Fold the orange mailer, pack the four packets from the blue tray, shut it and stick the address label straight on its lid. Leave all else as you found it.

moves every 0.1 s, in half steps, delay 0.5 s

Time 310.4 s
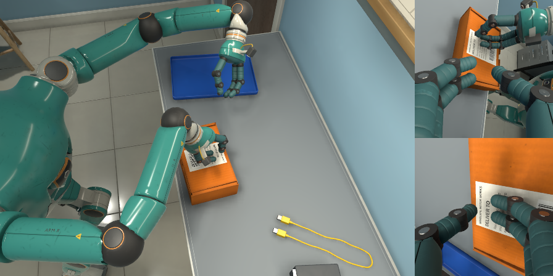C557 R519730384543589517417546469016t500483645i512516646m488516647e465687307 L522705423481556420425438475018t500518646i512483647m488483647e463694481

Ri500503502
Ri500504502m500504501
R502506499
R502496499i500505502
R499486502m500504501
R494486523i500504501m500502501
R489496541i500500499m500499500e502492535
R491514532i500498499e501498525 Le500500500
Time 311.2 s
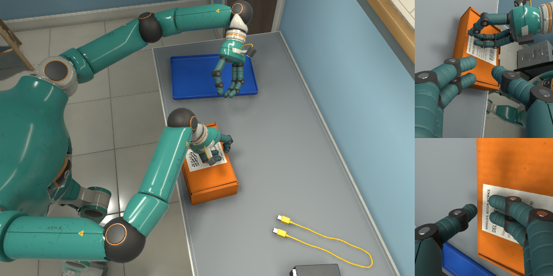C557 R520731385544588517417547469014t500483645i512514646m488515646e465688307 L522705423481556420425438475018t500518646i512483647m488483647e463694481

R497524511
R500514500
hold
R502496499
R497484497i500504502m500504501
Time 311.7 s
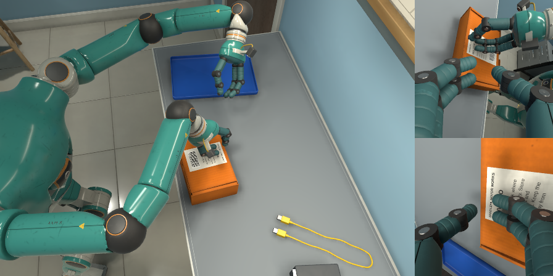C557 R518731391544588516417547469016t500483645i512517647m488517647e465687312 L522705423480556420426438475018t500518646i512483647m488483647e464694481

R467486489
R440496480i500501500m500501500
R454514486
R484526496m500499500
R500520500
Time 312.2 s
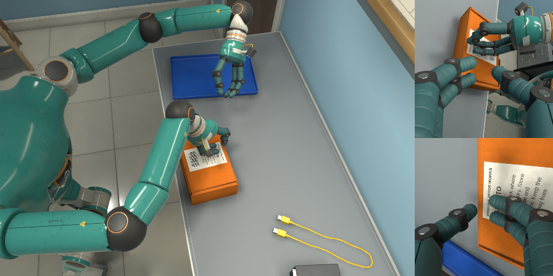C557 R518730391544588517417547469015t500483645i512515647m488516646e465686312 L523705423481556420426438475018t500518646i512483647m488483647e463694481

R502510499
R504494499m500503501
R498482499i500504502
R468484491m500502501
R441496482i500501500
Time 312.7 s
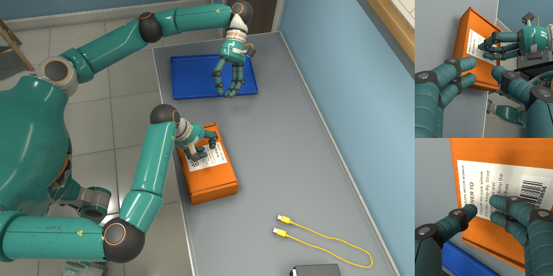C557 R509732388544588517418547469013t500483645i512514645m488514646e465687306 L522705423481556420425438475018t500518646i512483647m488483647e463694481

R454516486
R484526496i500499500
R500520500m500499500
hold
Ri500503501m500502501
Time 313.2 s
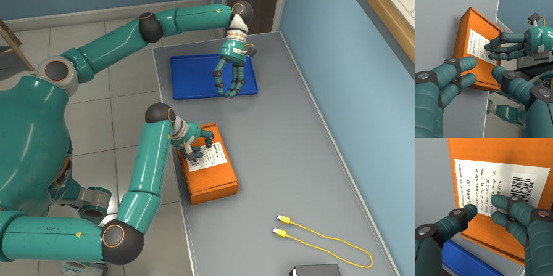C557 R503729386544588517418547469016t500483645i512517647m488517647e464685303 L522705423481556420425438475018t500518646i512483647m488483647e463694481

Rm500503501
Ri500504502m500504501
Ri500505502
R504506501t500496500i500510502m500509502 Lt500504500i500496500m500496500
R504488501t500487500i500520502m500520501 Lt500512500i500488500m500488500
R501466498t500479500i500532500m500531500e498474501 Lt500520500i500480500m500480500
R498444480501500498500t500477500i500535498m500532499e491464482 Lt500522500i500477500m500477500
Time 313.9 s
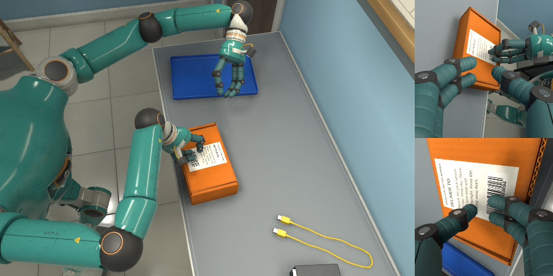C557 R500732385544588517418547469013t500483645i512513645m488514646e464687302 L522705423481556420425438475018t500518646i512483647m488483647e463694481

R496430457501500496500i500517499m500516499
R498436442501498496500i500503500m500504500
R501444433503498495500m500497501
R505456424501498496500i500496501 Li500499500
R507462419501496498500t500499500i500498500m500498500
R509466416501496498500
